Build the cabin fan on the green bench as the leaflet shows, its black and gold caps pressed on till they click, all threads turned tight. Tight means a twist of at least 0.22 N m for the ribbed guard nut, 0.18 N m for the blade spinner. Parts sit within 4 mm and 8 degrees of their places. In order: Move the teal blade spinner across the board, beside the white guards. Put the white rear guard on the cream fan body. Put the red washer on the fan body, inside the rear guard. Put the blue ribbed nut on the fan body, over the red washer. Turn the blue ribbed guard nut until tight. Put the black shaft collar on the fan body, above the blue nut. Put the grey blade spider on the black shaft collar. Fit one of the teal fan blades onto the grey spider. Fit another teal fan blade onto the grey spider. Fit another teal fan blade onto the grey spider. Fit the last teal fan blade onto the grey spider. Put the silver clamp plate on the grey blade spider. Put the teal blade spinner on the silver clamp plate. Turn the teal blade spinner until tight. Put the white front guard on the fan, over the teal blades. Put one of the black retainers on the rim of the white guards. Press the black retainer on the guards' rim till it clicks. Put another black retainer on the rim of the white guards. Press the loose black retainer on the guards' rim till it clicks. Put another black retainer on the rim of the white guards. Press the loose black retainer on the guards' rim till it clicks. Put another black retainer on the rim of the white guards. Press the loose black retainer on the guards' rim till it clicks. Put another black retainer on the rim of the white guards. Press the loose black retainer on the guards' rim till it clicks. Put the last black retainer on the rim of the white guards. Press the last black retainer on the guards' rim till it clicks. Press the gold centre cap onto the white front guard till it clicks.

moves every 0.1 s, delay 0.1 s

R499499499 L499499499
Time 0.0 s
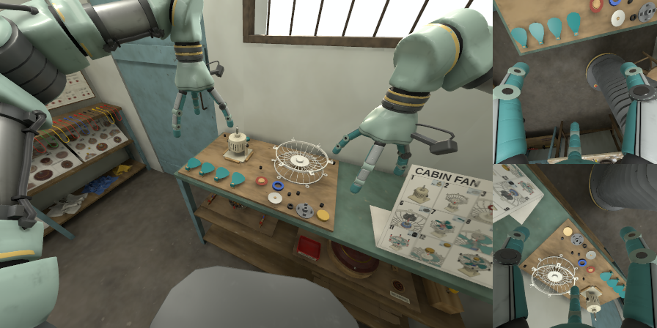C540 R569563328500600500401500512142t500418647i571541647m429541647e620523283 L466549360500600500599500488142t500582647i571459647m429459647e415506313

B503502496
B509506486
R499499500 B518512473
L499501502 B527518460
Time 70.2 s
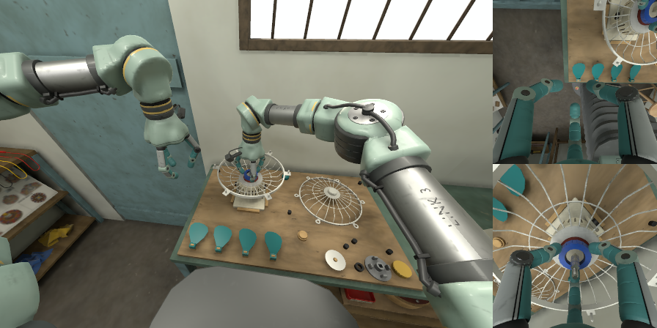C540 R502604366500600500486500599048t500469648i528516647m472516648e552533316 L452571335501600501591499541042t500529646i525485646m474486646e390518302

R501500499500566500500t500526486i468482480m532481479
R500499498501573500500t500526488i468483482m531482481
R500498498501575500500i469484483m530482483e500508501
R500498498501576500500t500525489
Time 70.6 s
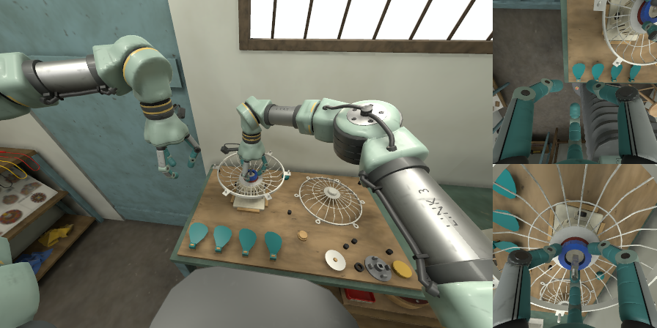C540 R502605365501600500558500581045t500470646i527514646m474515646e551534316 L452571335500600501591499541042t500529646i525485646m474486646e389518302

R501498499500576500500m529482482
R501498499500576500500
R501498499501576500500
R501498499501576500500
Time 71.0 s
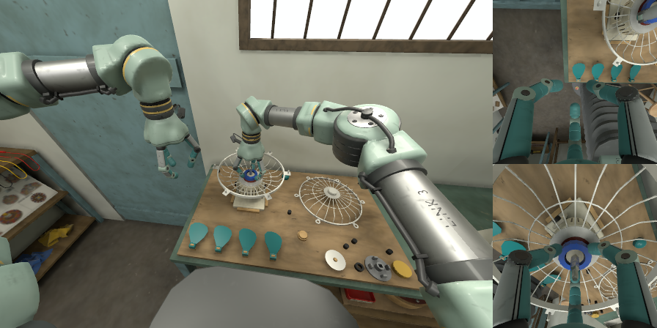C540 R502605365500600499599500517045t500470646i527514646m474515646e552536317 L452571335500600501591499541042t500529646i525485646m474486646e389518302

R501498499501576500500
R501498499500576500500
R501498499500576500500
R501498498500576500500
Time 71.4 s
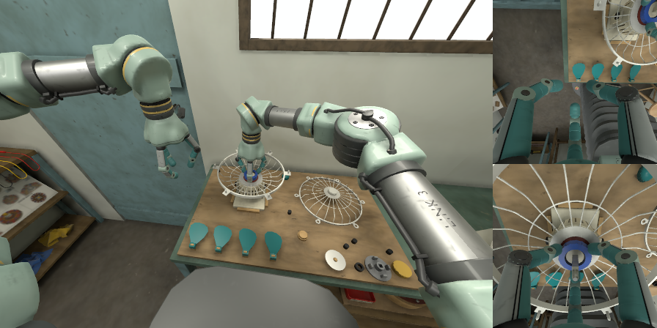C540 R502605366500600499567499426045t500470646i527515646m474515646e552537317 L452571335501600501591499541042t500529646i525485646m474486646e390518302

R501498498501576500500m529481482
R501498498501576500500
R501498498500576500500
R501498498500576500500
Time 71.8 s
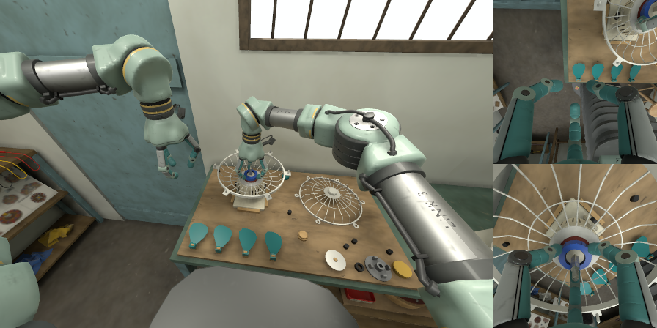C540 R502605365500600500485500401045t500470646i527514646m474515646e553538317 L452571335501600501591499541042t500529646i525485646m474486646e390518302

R501498498500576500500
R501498498500575500500
R501498498500575500500
R501498498500576500500i468485482m529480482
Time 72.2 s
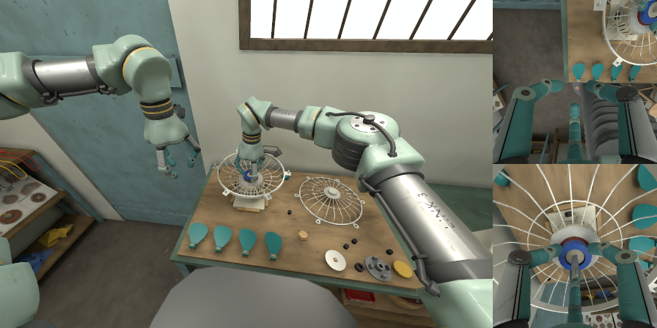C540 R502605365500600500420500441045t500470646i527514646m474515646e553539317 L452571335500600501591499541042t500529646i525485646m474486646e390518302

R501498498500576500500e499511501
R501498498500576500500
R501498498500576500500
R501498498500572500500
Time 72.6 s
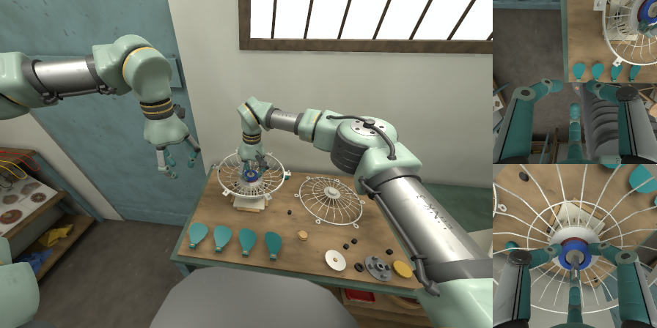C540 R502605365500600500407500536045t500470646i527515646m474515646e554542318 L452571335501600501591499541042t500529646i525485646m474486646e389518302

R501498498500551500500
R501498498501527500500
hold
hold
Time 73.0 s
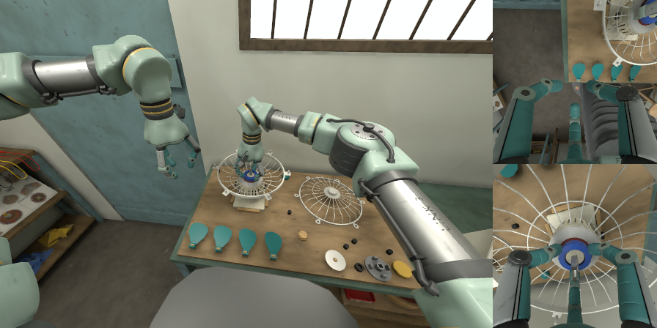C540 R502605365500600500438500579045t500470646i527515646m474515646e554544318 L452571335501600501591499541042t500529646i525485646m474486646e389518302

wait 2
Rt500513495i483491493m516490493
R501498498500496500500t500499500i499500500m501500500
R501498498500475500500t500498500i501501500m499501500
R501498498499452500500t500498500i502501500m498501500
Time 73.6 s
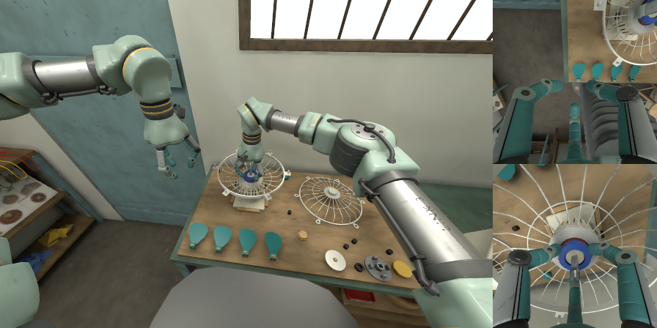C540 R502605365500600500439500579047t500469646i527515646m473515646e555544318 L452571335501600501591499541042t500529646i525485646m474486646e389518302

R501498498499434500500t500497500i503501500m498501500
R501498499499427500500t500495500i504502500m496503500
R501499499500425500500i504502500m496503500
R501499498500424500500
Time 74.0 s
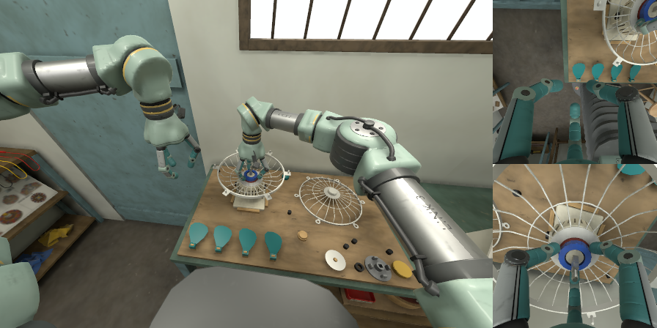C540 R502605366500600499401500515056t500464646i531518646m469517646e553541317 L452571335500600501591499541042t500529646i525485646m474486646e390518302

R501499498500424500500
R501498498500424500500
R501498498500424500500
R501499498500424500500
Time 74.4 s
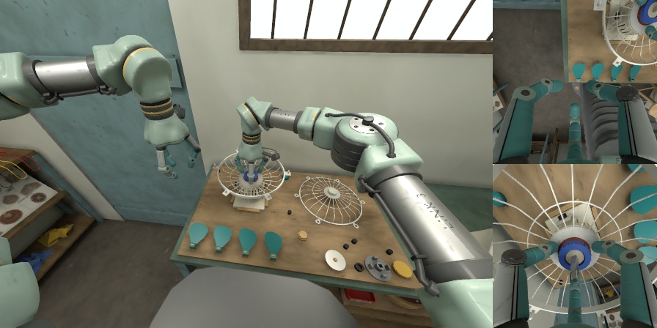C540 R502605365500600500419500441060t500462646i533519646m467519646e553539317 L452571335501600501591499541042t500529646i525485646m474486646e390518302

R501499498500424500500
R501499499500424500500
R501498499500425500500
R501498498500424501500t500499500
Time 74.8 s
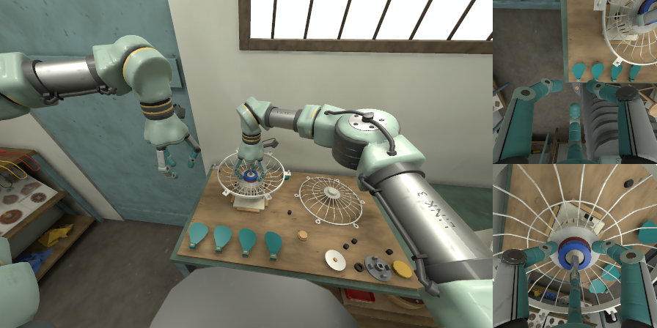C540 R502605366501600500506500400060t500462646i533519646m467519646e552537317 L452571335500600501591499541042t500529646i525485646m474486646e390518302

R501498498500424501500
R501499498500424500500
R501499498500424500500
R501499499500424500500
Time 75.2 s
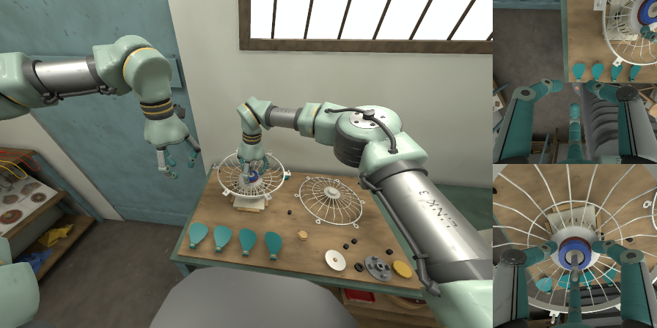C540 R502605365500600500582500442061t500461646i533519646m467519646e552536317 L452571335500600501591499541042t500529646i525485646m474486646e390518302

R501498499500424500500
R501498498500425500500
R501498498500425500500
R501499498500424500500
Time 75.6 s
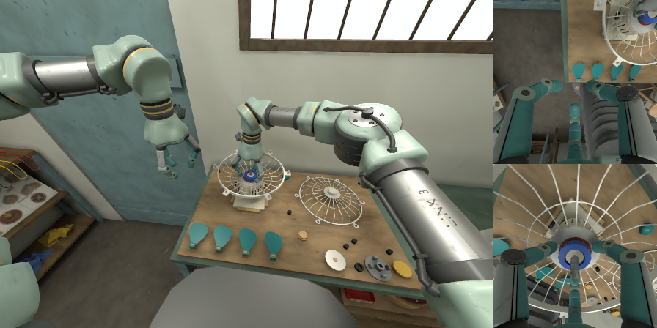C540 R502605366500600500596500527061t500461646i533519646m467519646e552534316 L452571335501600501591499541042t500529646i525485646m474486646e390518302

R501499498500424500500
R501499499500424500500
R501499498500424500500
R501499498499428500500
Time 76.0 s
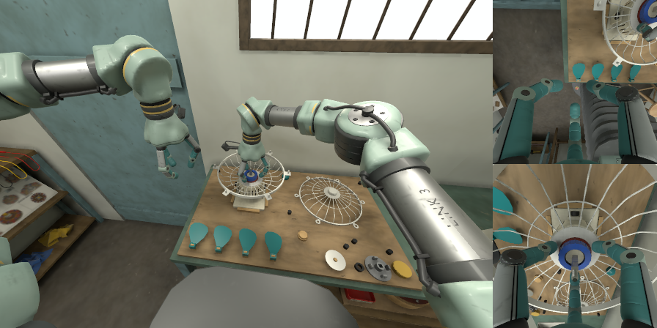C540 R502605366500600500539500592061t500461646i533519646m467519646e552534316 L452571335501600501591499541042t500529646i525485646m474486646e390518302

R501499498499449500500
R501498499500473500500
hold
hold
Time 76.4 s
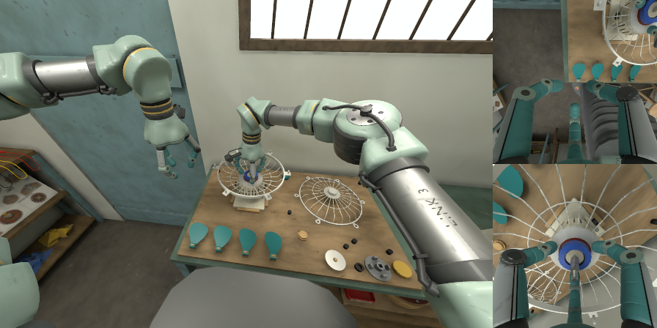C540 R502605366500600500485500599061t500461646i533519646m467519646e551534316 L452571335501600501591499541042t500529646i525485646m474486646e390518302

hold
hold
R501499497t500507500i493496500m507496500
Rt500511500i490495500m510494500
Rt500511500i490495500m510494500
